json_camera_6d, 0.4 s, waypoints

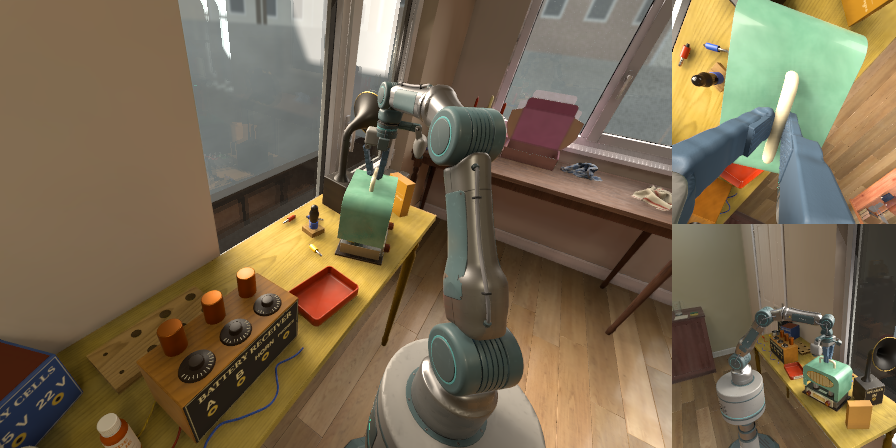R 139 -165 1008, -11 82 56, 96 23 -14, 13. Base. Camera 1645, 9 -82 -56
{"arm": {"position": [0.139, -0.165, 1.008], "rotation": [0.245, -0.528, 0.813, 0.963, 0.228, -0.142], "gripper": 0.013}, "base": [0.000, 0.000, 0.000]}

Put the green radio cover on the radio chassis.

{"arm": {"position": [0.139, -0.164, 1.008], "rotation": [0.244, -0.526, 0.815, 0.963, 0.231, -0.139], "gripper": 0.000}, "base": [0.000, 0.000, 0.000]}
